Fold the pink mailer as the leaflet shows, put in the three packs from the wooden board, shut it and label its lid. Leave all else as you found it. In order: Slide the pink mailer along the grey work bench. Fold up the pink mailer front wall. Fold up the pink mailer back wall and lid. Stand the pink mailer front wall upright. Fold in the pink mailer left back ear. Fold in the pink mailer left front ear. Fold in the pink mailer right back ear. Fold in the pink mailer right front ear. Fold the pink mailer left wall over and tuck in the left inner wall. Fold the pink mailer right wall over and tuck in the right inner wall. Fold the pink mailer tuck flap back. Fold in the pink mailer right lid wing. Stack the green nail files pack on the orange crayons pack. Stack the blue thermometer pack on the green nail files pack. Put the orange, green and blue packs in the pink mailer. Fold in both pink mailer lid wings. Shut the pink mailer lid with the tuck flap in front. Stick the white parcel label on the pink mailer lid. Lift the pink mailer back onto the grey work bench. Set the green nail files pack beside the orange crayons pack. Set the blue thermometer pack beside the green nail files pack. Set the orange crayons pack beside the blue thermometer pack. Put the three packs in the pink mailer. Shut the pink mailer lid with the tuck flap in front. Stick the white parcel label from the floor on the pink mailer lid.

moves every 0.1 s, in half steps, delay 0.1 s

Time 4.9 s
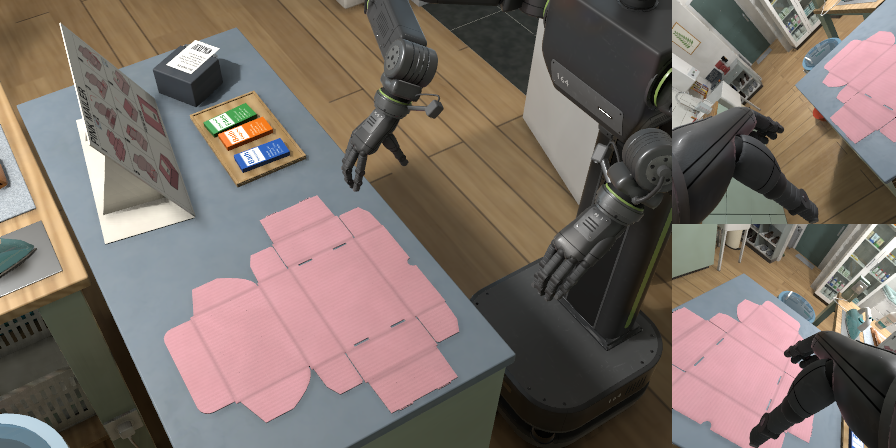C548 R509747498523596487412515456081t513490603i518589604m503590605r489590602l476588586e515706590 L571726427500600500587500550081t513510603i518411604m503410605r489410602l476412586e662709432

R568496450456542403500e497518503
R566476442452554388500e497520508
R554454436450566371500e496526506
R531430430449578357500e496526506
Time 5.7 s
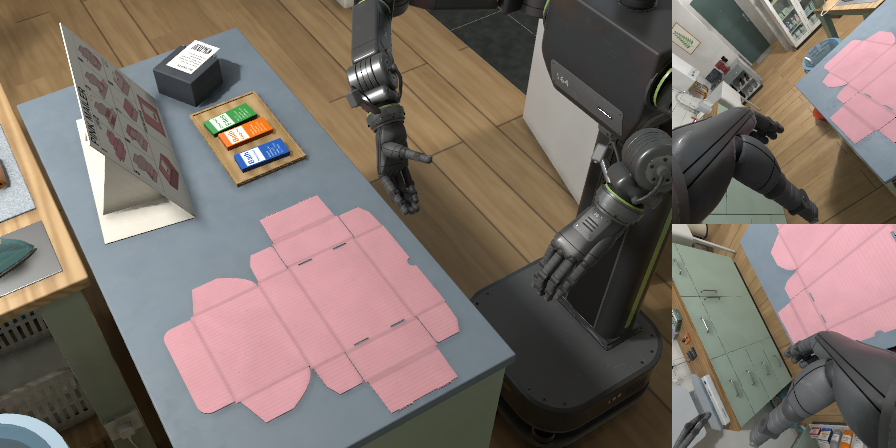C548 R516725473544481412489596474081t513490603i518589604m503590605r489590602l476588586e514712592 L571726427500600500587500550081t513510603i518411604m503410605r489410602l476412586e662709432

R308444497461612301500e498534511
R283488527462612298500e498536511
R275536557460612297500
R286580585457612302500
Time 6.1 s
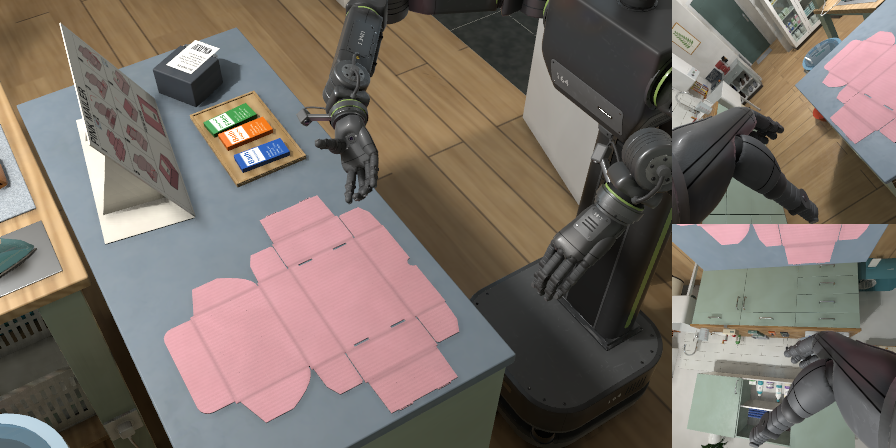C548 R478719475445467423557553437081t513490603i518589604m503590605r489590602l476588586e514717594 L571726427500600500587500550081t513510603i518411604m503410605r489410602l476412586e662708432

R312620607458614308500e500528511
R350648623459612318500
R395664627461610328500
R438664623465606344500e500522504
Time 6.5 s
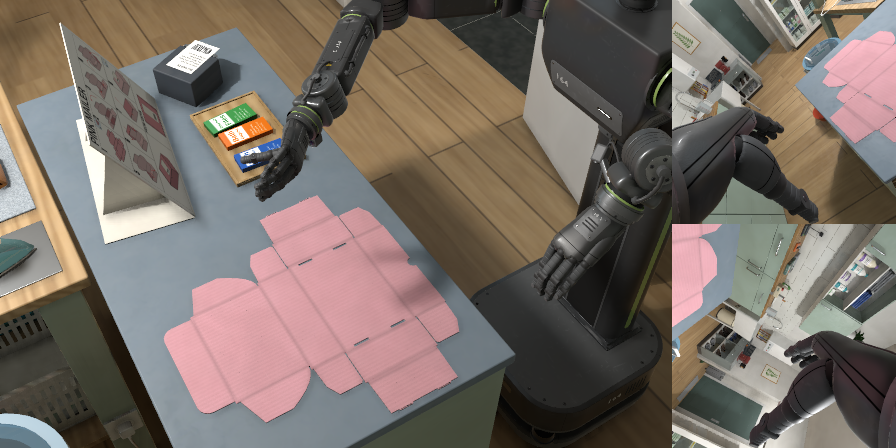C548 R449744495412541475519481404081t513490603i518589604m503590605r489590602l476588586e514722596 L571726427500600500587500550081t513510603i518411604m503410605r489410602l476412586e662709432

R476656615470600357500e503522507
R505638601475592375500e501516504
R525618587481582391500e500514500
R536596570486572409500e499510498
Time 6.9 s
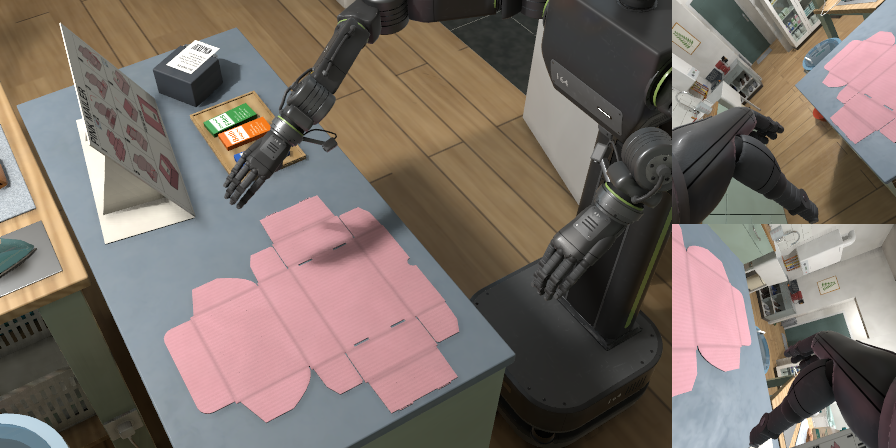C548 R447768512454589499455476414081t513490603i518589604m503590605r489590602l476588586e514725598 L571726427500600500587500550081t513510603i518411604m503410605r489410602l476412586e662709432

R538574554490558425500e503512501
R533550541493546443500e502510499
R526532528497530460500e500506496
R517518517499518477500
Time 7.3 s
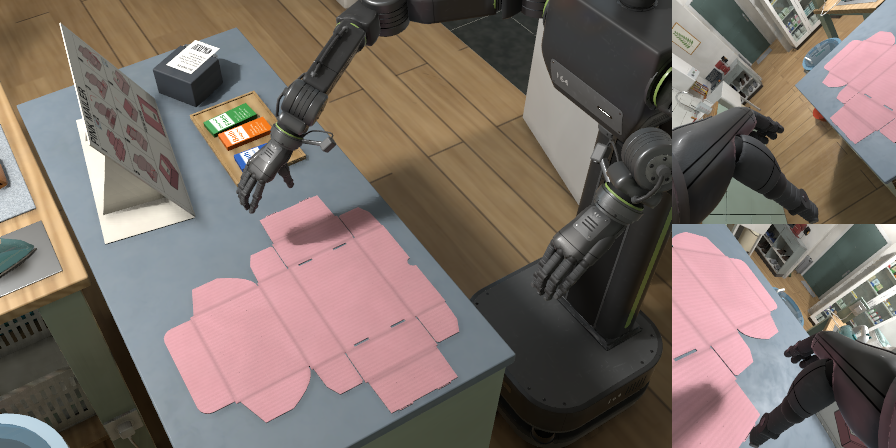C548 R454781521495600502424497436081t513490603i518589604m503590605r489590602l476588586e514727599 L570726427500600500587500550081t513510603i518411604m503410605r489410602l476412586e662709432

hold
hold
R501498502500500500500
R501498502
hold
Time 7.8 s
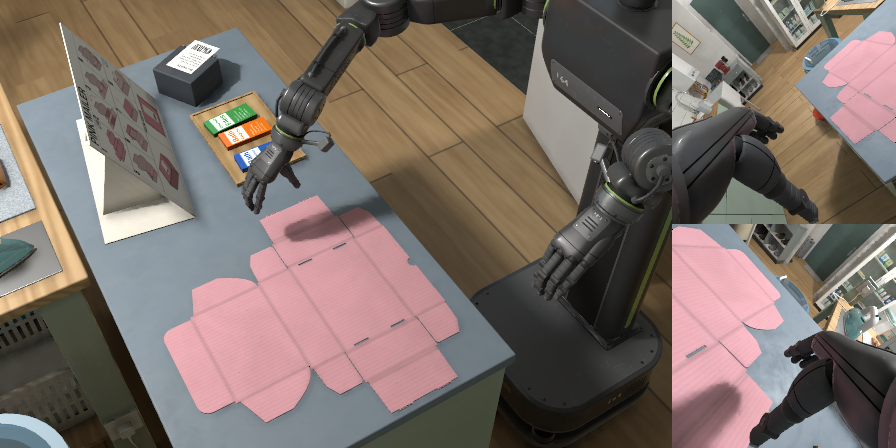C548 R456782522502600502420503440081t513490603i518589604m503590605r489590602l476588586e514727599 L571726427500600500587500550081t513510603i518411604m503410605r489410602l476412586e662709432

hold
hold
R503498503
R504498505
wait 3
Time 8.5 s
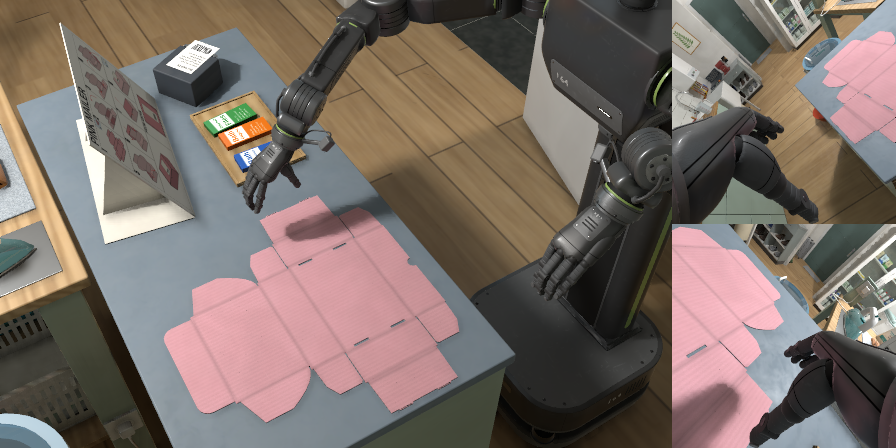C548 R456782522502600502420503440081t513490603i518589604m503590605r489590602l476588586e514727599 L571726427500600500587500550081t513510603i518411604m503410605r489410602l476412586e662709432

hold
L490502497
L461510489500502500500
L418528476502504499500
L372554468502508499500
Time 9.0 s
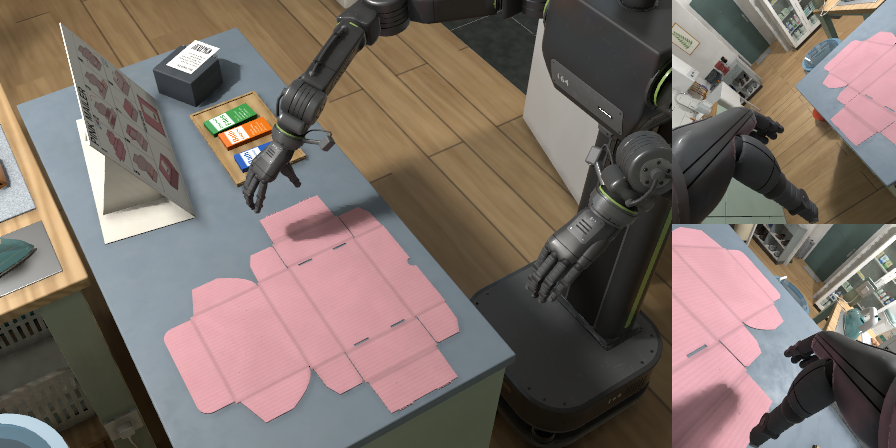C548 R456782522502600502420503440081t513490603i518589604m503590605r489590602l476588586e514727599 L567727426500600500587500549081t513510603i518411604m503410605r489410602l476412586e660708432

L332588466500510500500e352514489
L307626474500512500500
L303662491498512501500
L318686511498512501500
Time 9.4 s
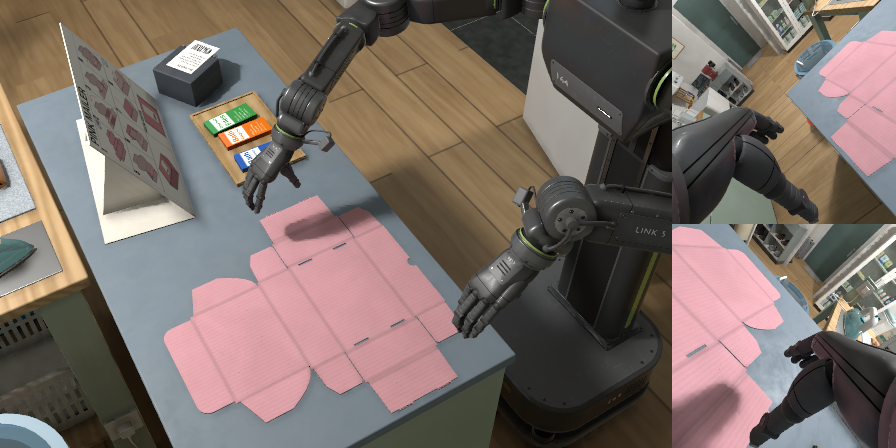C548 R456782522502600502420503440081t513490603i518589604m503590605r489590602l476588586e514727599 L534746420502600502590497543081t513510603i518411604m503410605r489410602l476412586e630711430

L344692529496512501500
L380678540497512503500
L417644541497508503500
L454594531
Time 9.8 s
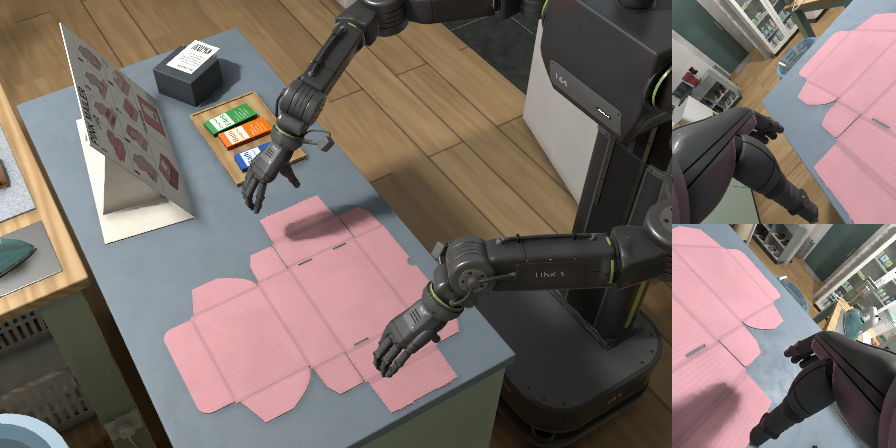C548 R456782522502600502420503440081t513490603i518589604m503590605r489590602l476588586e514727599 L512776426503600502593496537081t513510603i518411604m503410605r489410602l476412586e607724438

hold
L494516507
hold
L501500502500502500500
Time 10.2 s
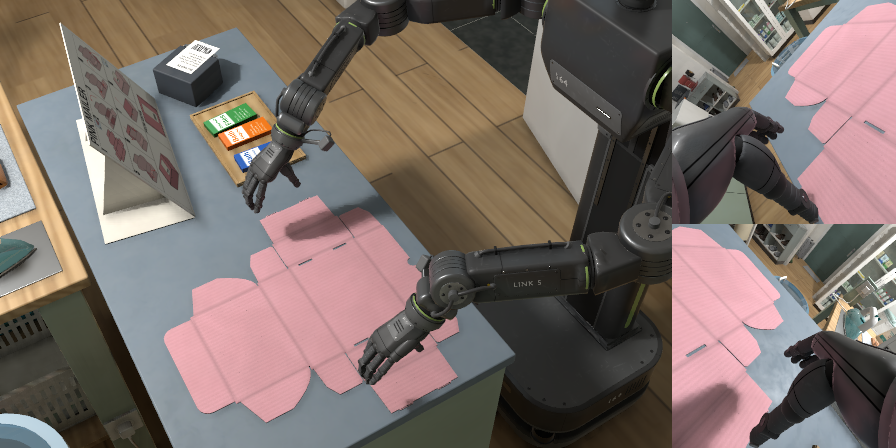C548 R456782522502600502420503440081t513490603i518589604m503590605r489590602l476588586e514727599 L509782427502600501593497537081t513510603i518411604m503410605r489410602l476412586e604728440

hold
R503500501
R502528499 L503526503
R503566497 L501566504
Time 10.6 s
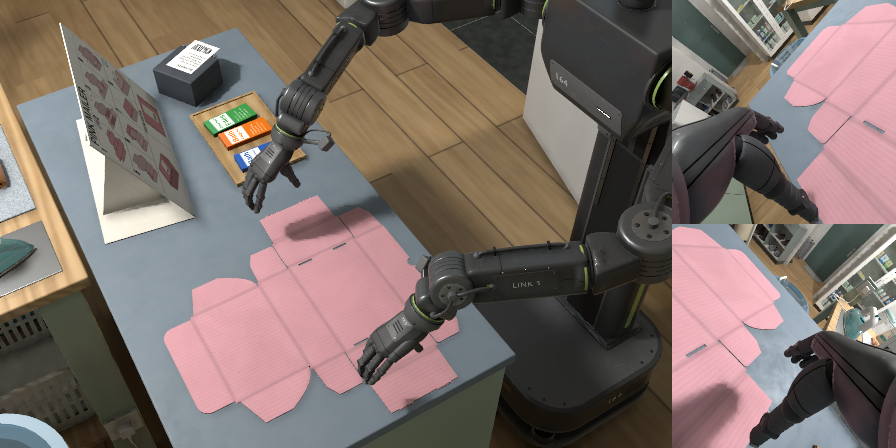C548 R456783522502600502420503440081t513490603i518589604m503590605r489590602l476588586e514727599 L509783428503600501593497536081t513510603i518411604m503410605r489410602l476412586e604728440

R502600495 L500600504
R502612493 L497614503
R502596495 L499596503498500501500
R504568499e509532473 L501568504
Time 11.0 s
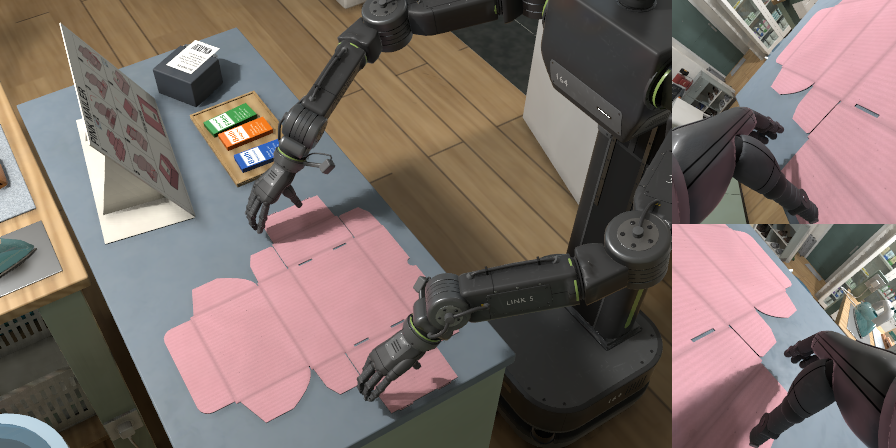C548 R456801521503600502420503440081t513490603i518589604m503590605r489590602l476588586e516736594 L508801428503600501593497536081t513510603i518411604m503410605r489410602l476412586e601737444

R504538500 L503536503
L505516502
hold
hold
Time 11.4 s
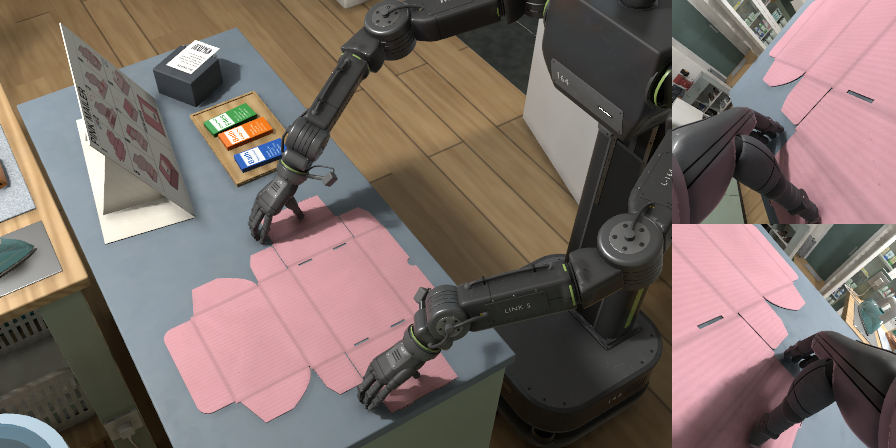C548 R456804521501600501420502440081t513490603i518589604m503591604r489590602l476588586e516738593 L508804428502600500593498536081t513510603i518411604m503409604r489410602l476412586e601739445

R511504496 L502504512m500502501
R525500497m501498501 L509500524m500502501
R543500507 L529498536
R563498523m502496502 L550498545m502504502
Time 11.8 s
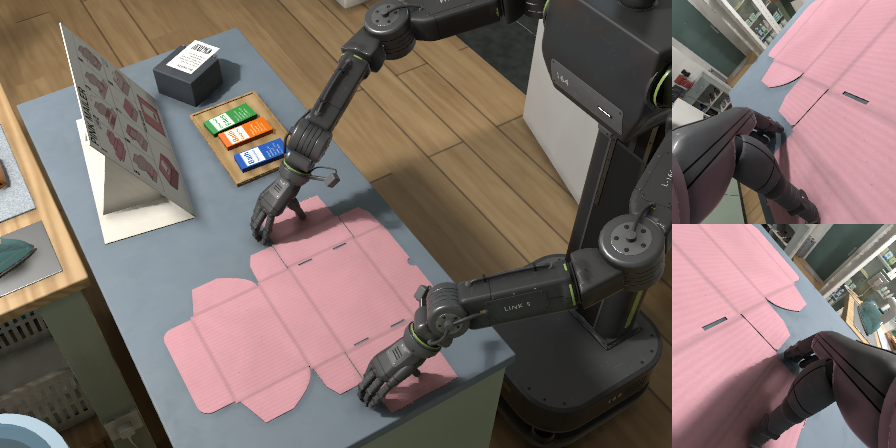C548 R459804521501600501420502440081t512490603i518589604m503593604r489590602l476588586e516737595 L509805431502600500593498536081t512510603i518411604m502407604r489410602l476412586e603739444

R575498537 L569498550m502505502
R582498545m501494502 L580498552m501506502
R582500550e506492571 L585500553
R582500552e509494567 L584500551m500504500
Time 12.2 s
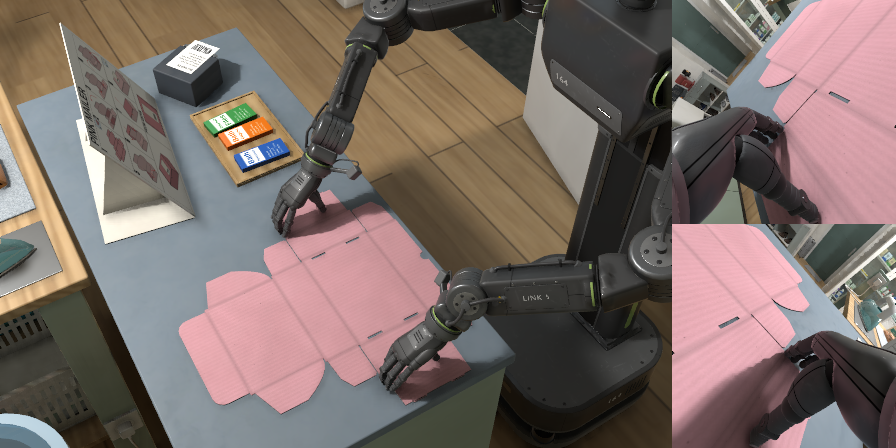C548 R470804526501600501420501440081t512490603i518590604m504590606r489590602l476588586e516737605 L519804438501600500593499536081t513510603i518410604m504410606r489410602l476412586e611738439

R582502552501498497500e510490565 L584500551
R582502552m500497500e514496563 L582500552
R582502550e517500560 L582500552m500501500
R576500548e517498556 L579500549501498497500
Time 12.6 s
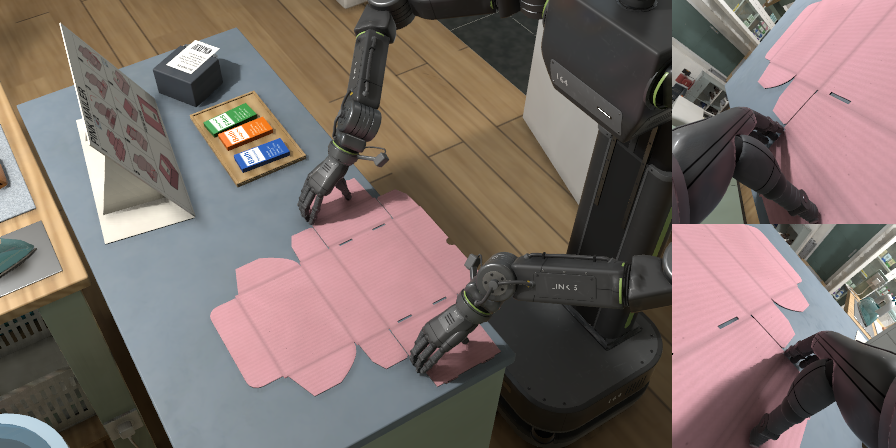C548 R485804535501600501421501439081t513490603i518590604m504589606r489590602l476588586e519736620 L534804447502600500593499536081t513510603i518411604m504412606r489410602l476412586e625738434

R556500534m499498500 L556500534m499500500
R531500520 L531500520
Lm499499500
hold
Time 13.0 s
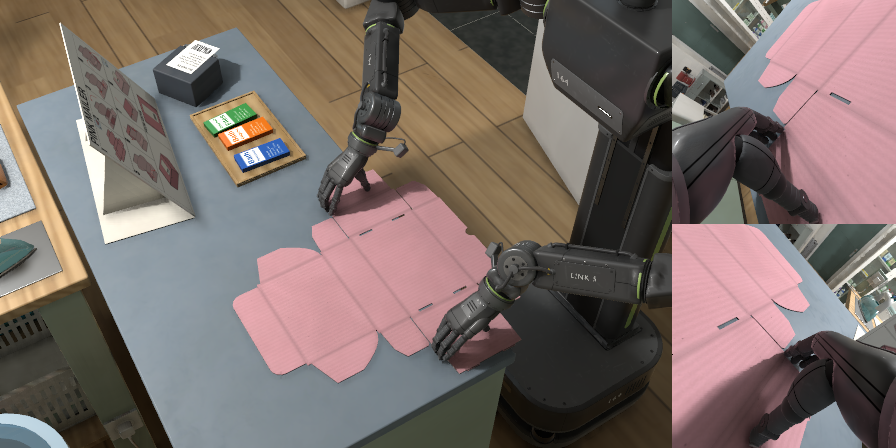C548 R491804539501600501421502439081t513490603i518590604m503588605r489590602l476588586e520735624 L541804451502600500593498537081t513511603i518411604m503412605r489410602l476412586e630738433

Rm500499500
hold
R500488494500494500500 L505484509501502502500t500495501i500505501m501505500r500505500l500503502
R498464477500486500500m500499501 L511456524500506506500
R496454457500474500500m500501500 L519440544499512513500t500495501i500505501m500505500r500505500l500503502
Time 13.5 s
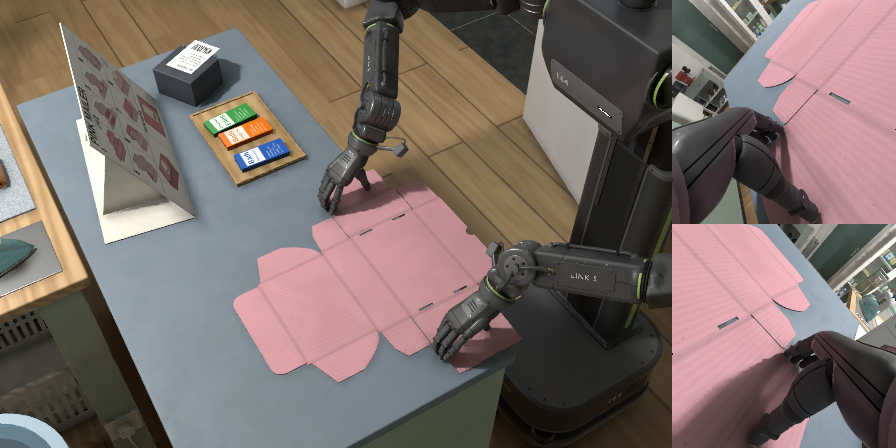C548 R491803539502600501422502438081t513489603i518589604m503588605r489590602l476588586e520734624 L542803452502600501593498536081t513508604i518414605m503414605r490413602l476414587e631738432

R494462440500464500500 L531448568497520520500t500496501i500503501m499500500r500505500l500504502e534488493
R492480430498456501500 L539468584497524525500t500491501i500505501m500501500e537500496
R490490425498454501500 L541486595496526529500t500498500i500502500m500502500r500502500l500501500
R490496425498454501500 L543494599496528529500t500495501i500502500r500501500l500501500
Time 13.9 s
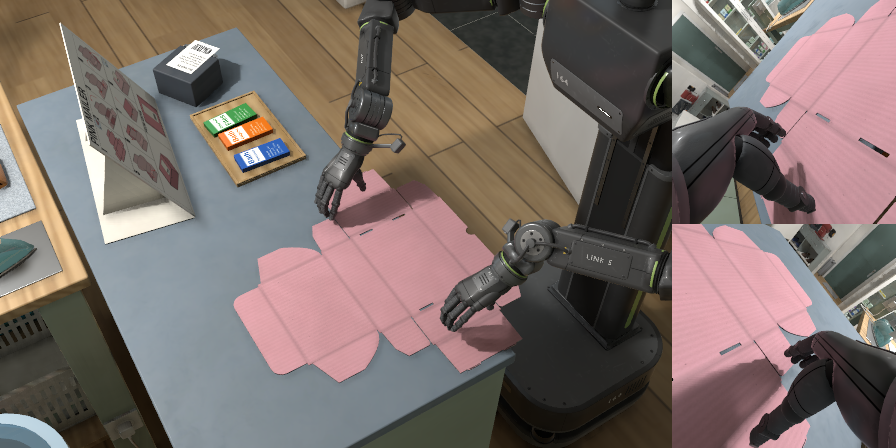C548 R490798529502600502437502423081t513489603i518589604m503589605r489590602l476588586e517732616 L546795463490599499596510526070t513500605i518419606m503416605r490419602l476418589e638737431

R489496423496454501500 L544496601497528531500t500486501i500507501m500505500
R492496424496452501500 L544494603497530531500t500500499i500499500m500501500
R491494422496452501500 L544496603497530531500t500495500i500502500m500502500
R489494423497452503500 L544500601496528529500t500509499i500497499m500499500
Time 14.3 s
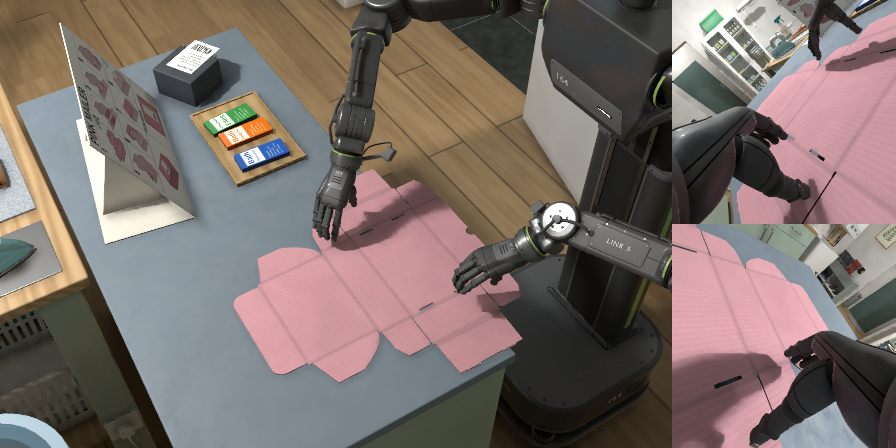C548 R488798517501600502457502410081t513489603i518589604m503589605r489590602l476588586e515732607 L552794478474597499596526511058t513493606i517423607m503420605r490419602l476419589e642741432

R489496423499454503500 L538508597498526529500t500507499i500498499e510542515
R490496425499454503500 L528520588499522524500e501548519
R490496425498452501500 L514536574499518520500e492552523
R493508432496458501500 L501550558499514513500
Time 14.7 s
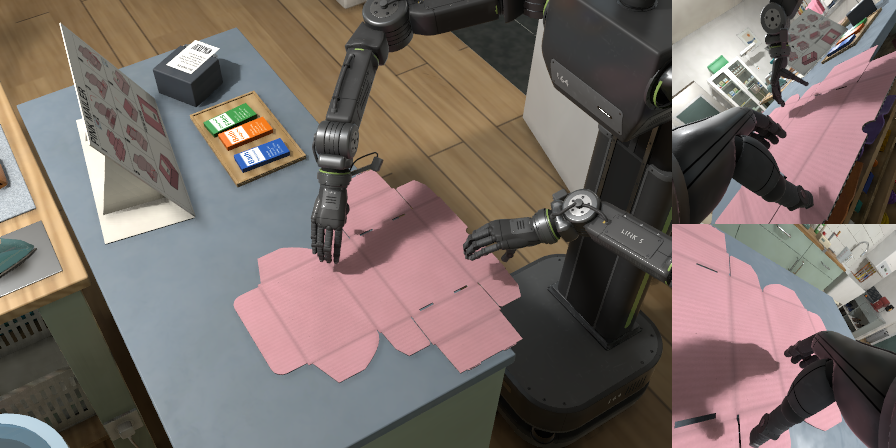C548 R486797502500600501487501401081t513489603i518589604m503589605r489590602l476588586e516735589 L558796496457590503590543495069t513501605i518419605m503419605r490419602l476419589e644751436

R494524446496466501500 L489558539
R498540467498478501500 L479552519
R501544485 L468536500
R503538497 L469518493
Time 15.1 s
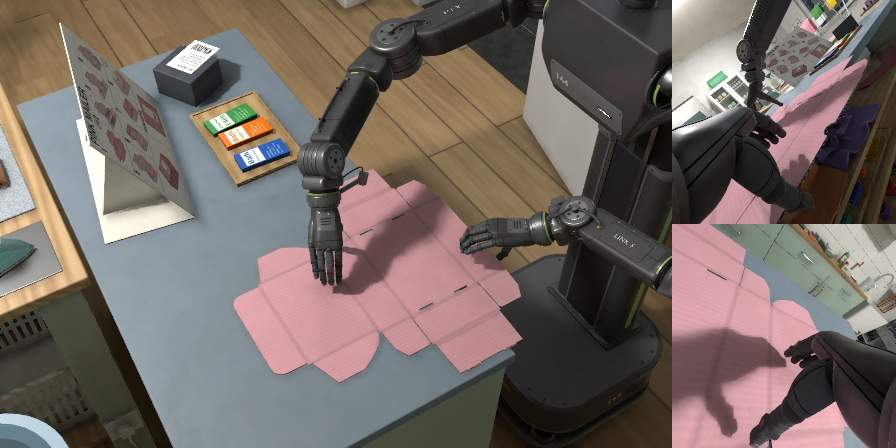C548 R484802493501600500506500400081t513489603i518589604m503589605r489590602l476588586e520741576 L556805502453588505588547491070t513502604i518419605m503419605r490419602l476419589e641758440

L480506493
R503512503501500502500
hold
Lt499497501
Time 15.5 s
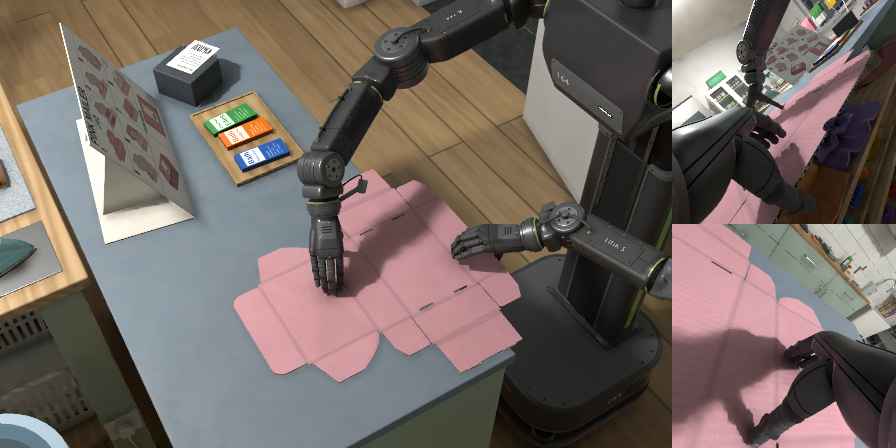C548 R485804493500600499507499400081t512489603i518589604m503590604r489590602l476588586e521742576 L553806501454588505588547491073t514505604i518419605m503419605r490419602l476419589e640758440

Rm501500502 Lt499496501
L497492499t498495501
L495460498t498494501
L490422495e488460479
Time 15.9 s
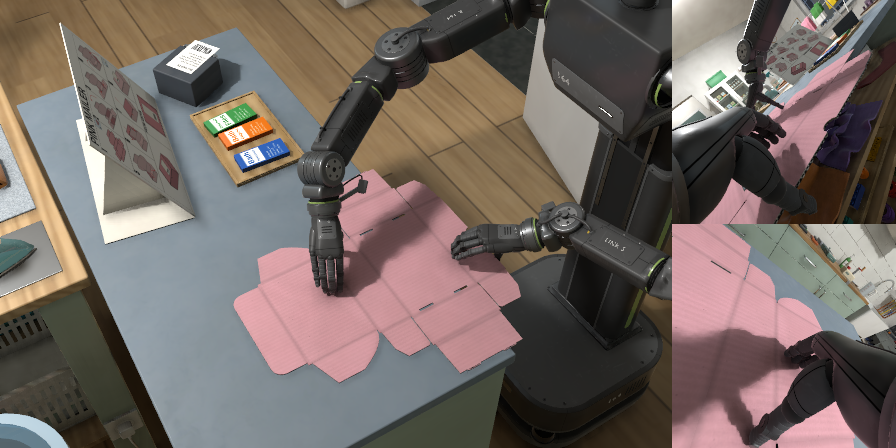C548 R484804493500600498507498400081t513489603i518589604m503589605r489590602l476588586e520742576 L552805501454588505588547491073t514505604i518419605m503419605r490419602l476419589e639757439

Rm501501501 L484394491t497493501e481444473
L479382489t497492501e476436471
L470382484e475434473
Rm502501501 L462386480t497491501e472434477
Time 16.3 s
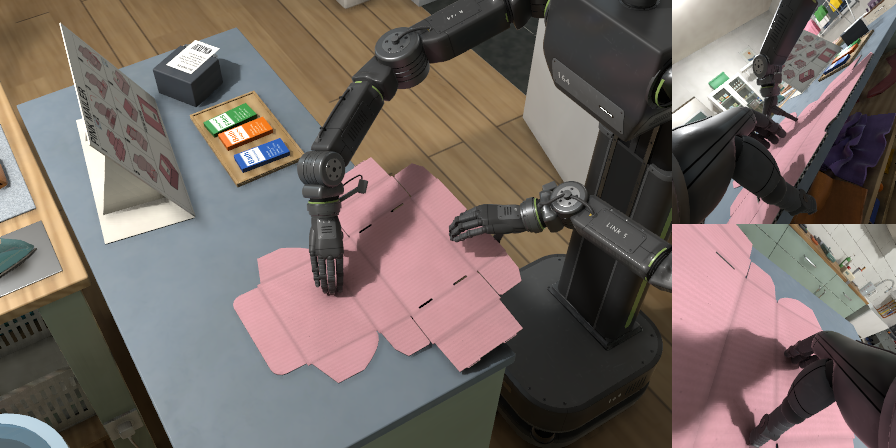C548 R484804493500600498507498400081t512489603i518589604m503589605r489590602l476588586e521742575 L550786499454588505588547491072t513504604i518419605m503419605r490419602l476419589e636748435

L451390474e469432480
R501512504 L443394469t497492501e467430483
Rt501502501 L434400463e467432487
L427408462t498493501e465436492
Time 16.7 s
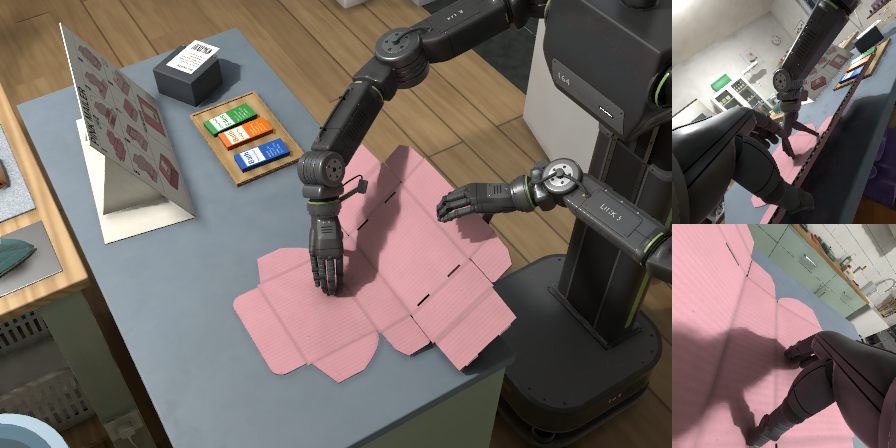C548 R484804493500600499507499400081t512489603i518589604m503589606r489590602l476588586e521742575 L542771495454589505588546491069t512501604i518419605m503419605r490419602l476419589e632739433

L419414458e464438495
L426430460t499496501
Rm502502500 L476476488t500498501
L533528519t501500501
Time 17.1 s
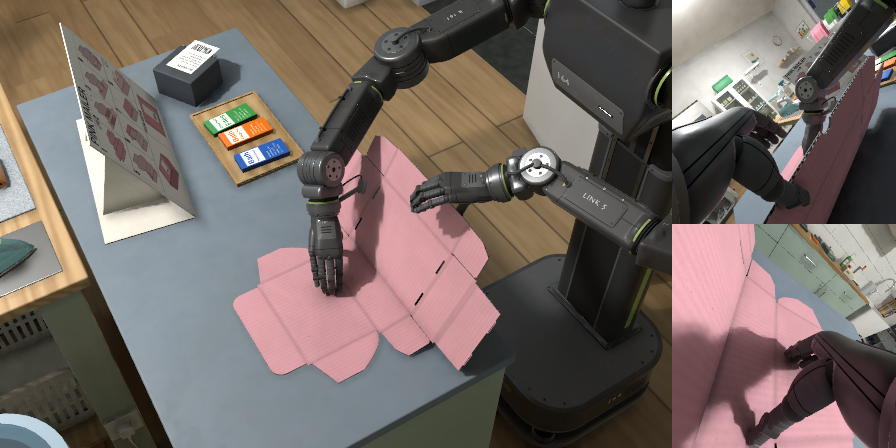C548 R484804493500600499507499400081t513489603i518589604m504589606r489590602l476588586e520742575 L530757488454589505588546490066t510498605i518419605m503419605r490419602l476419589e626728432

L572570543499504496500t501500500
L582590552499512492500t502501500
L579600553498520484500
Rm501501501 L572602552495528476500t501501500e512522504
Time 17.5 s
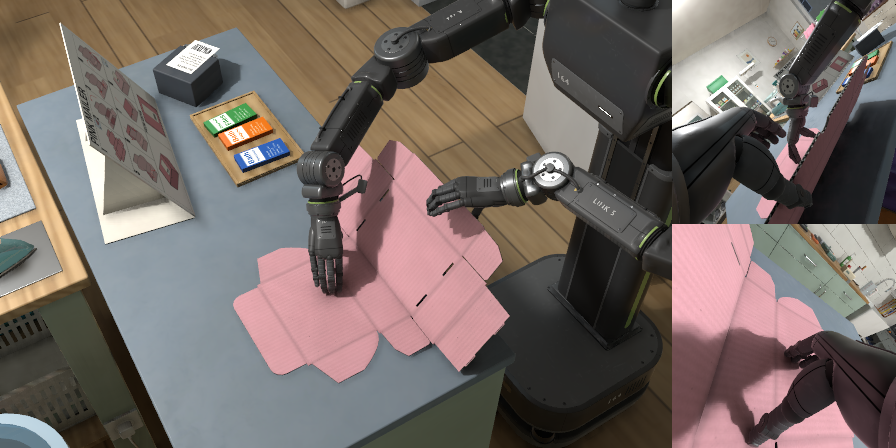C548 R484804493500600499507499400081t513490603i518589604m504590605r489590602l476588586e520742576 L542771496458590506589543485068t512500605i518419605m503419605r490419602l476419589e631736432

L567592551493534471500e500504500
R503506503 L561570547492534469500t500501499e487488499
R502486506 L543516528493526471500t500501499
R501462513503500501500 L519462505492512475500t500502499
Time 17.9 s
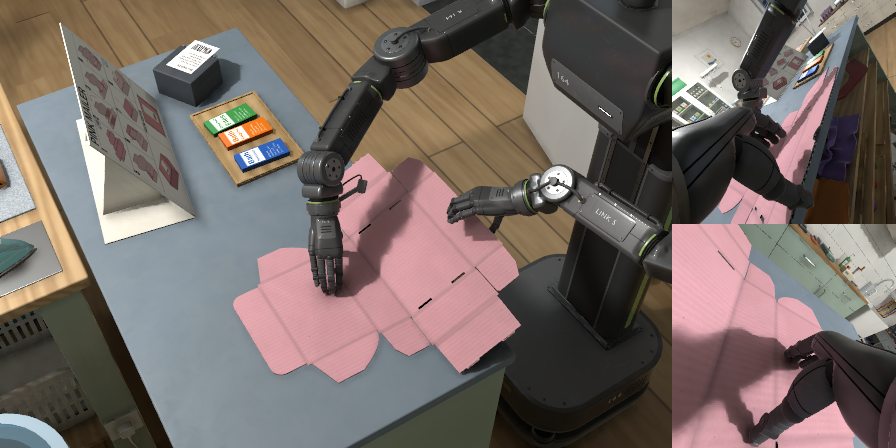C548 R484804493500600498507498400081t513490603i518589604m504590605r489590602l476588586e520742576 L552783503472596509591529469068t513500605i518419605m503419605r490419602l476419589e631737432

R493446537498504501500e477466556 L493436488495498481500
R488440569492508501500t499499500m499499500 L476438483497486486500t500501500
R481446595489512500500m499499499 L459456482497476493500
R478452609487514499500 L450474481499472496500
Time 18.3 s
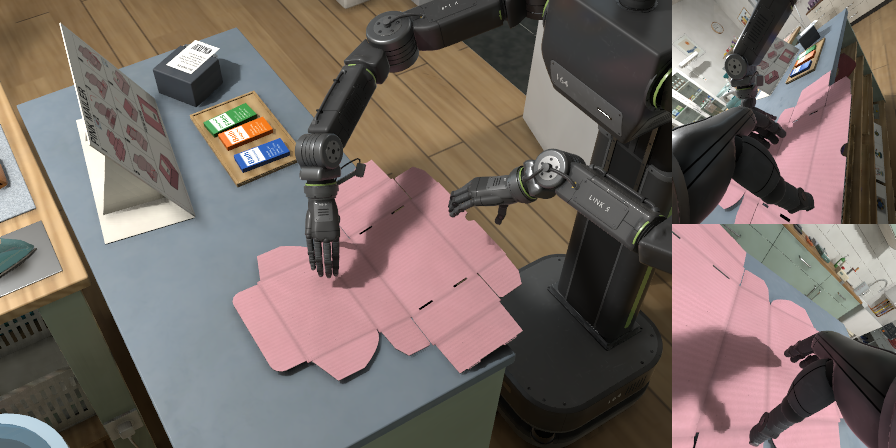C548 R482795502499600496503496400081t513490603i518589604m504590606r489590602l476588586e516737590 L550774500483598505594518472070t513502604i518419605m503419605r490419602l476419589e625727431

R475456613486514497500 L460488486499478498500
R475458613484514498500
R475458613485514499500e515488615 L494498496
R477460607487514499500e518484602
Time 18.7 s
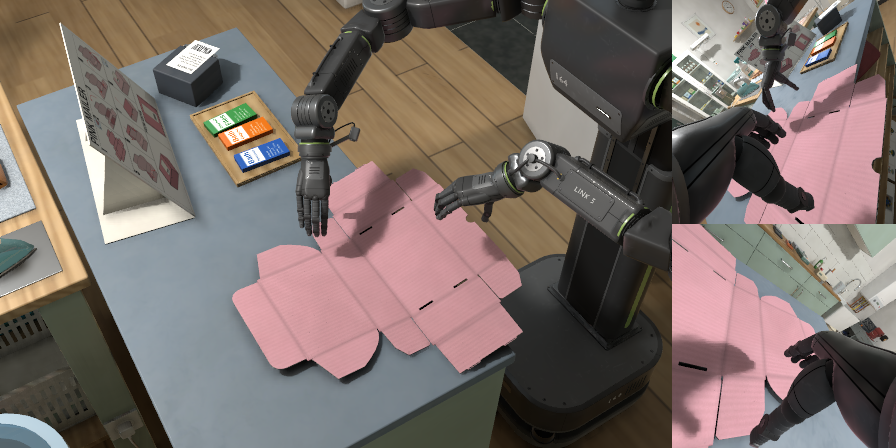C548 R478788520498599487495487401081t512490603i518589604m504590605r489590602l476588586e517735611 L545772498483599503597517481070t513502604i518419605m503419605r490419602l476419589e621726433

R486472579491510499500
L503500501
hold
hold
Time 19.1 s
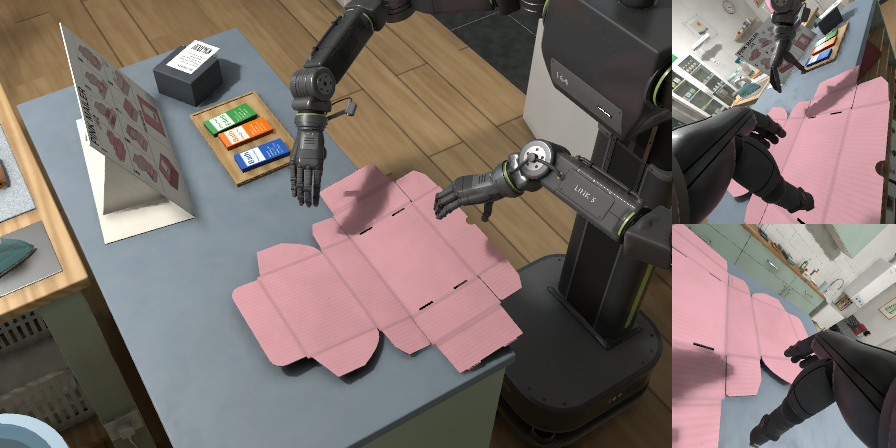C548 R476785530498598483490483402081t512489603i518589604m504590605r489590602l476588586e519733620 L545772498483599503597517481070t513502604i518419605m503419605r490419602l476419589e621726433

hold
hold
hold
hold
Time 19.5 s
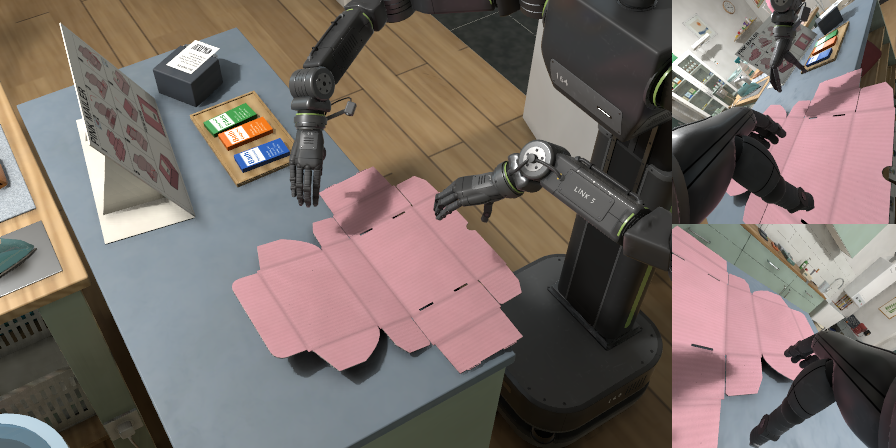C548 R476785530498599483490483402081t512489603i518589604m504590605r489590602l476588586e519733620 L545772498483599503597517481070t513502604i518419605m503419605r490419602l476419589e621726433

L504498500
hold
hold
hold
L503500501l501502501
